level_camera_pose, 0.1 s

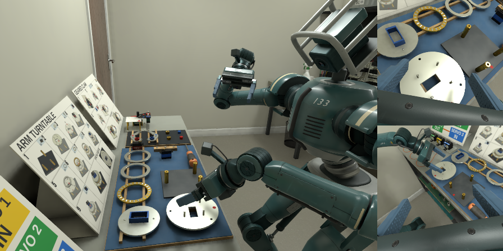R 158 205 831, -32 57 -76, -93 -4 36, 110. L 29 404 551, -58 68 44, 61 0 79, 107. Base. Camera 495, 1 36 93, 100 -3 0
R539551458468557424407496536110 L507601388442568544561500579107 B500500500

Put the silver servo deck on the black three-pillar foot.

L507603388441568544560500580092
